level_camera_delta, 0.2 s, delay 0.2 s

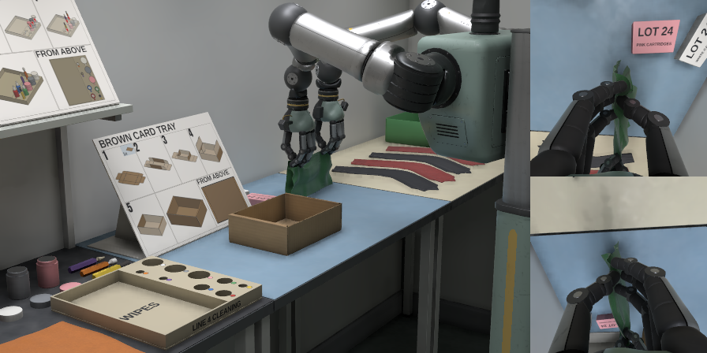R 177 530 2395, -1 100 1, 82 2 -57, 0, tips 0 -7 144, 23 -1 144, 0 10 147, -23 -1 144. L 83 532 2250, -1 100 0, -82 -1 57, 0, tips 0 6 144, 23 2 144, 0 -12 148, -23 0 144. Base. Camera 646, 0 25 97, 100 1 0

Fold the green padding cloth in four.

R506503495500500501500t500511494i500500501m500489496r500499499 L506503495t500489495i500500500m500511496r500502499 B500500500
